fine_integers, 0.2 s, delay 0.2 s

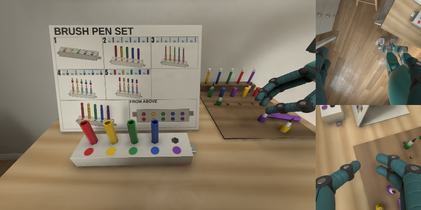R 289 -390 105, 37 49 -79, 80 -60 -1, 26, tips 0 -22 146, 12 21 147, -12 21 147. L 313 358 418, 0 -1 -100, 0 -100 1, 126, tips 0 75 145, 12 -74 147, -12 -74 147. Base. Head -24 37. Camera 187 -35 278, 73 -33 -60, -41 -91 0
28921,-38972,10547,-24375,-12082,-8357,2555,0,-2196,14574,1151,2080,14676,-1152,2058,14706,31310,35765,41841,31350,76,31,12610,0,7513,14545,1152,-7407,14654,-1152,-7407,14654,0,0,0,-4195,6395

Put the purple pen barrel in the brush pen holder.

27412,-44576,10611,-20831,-18502,-4587,2612,0,-2202,14572,1152,2012,14679,-1151,2051,14711,31361,35747,41817,31356,81,19,12610,0,7513,14545,1152,-7407,14654,-1151,-7407,14654,-14,-19,-1,-4193,6395
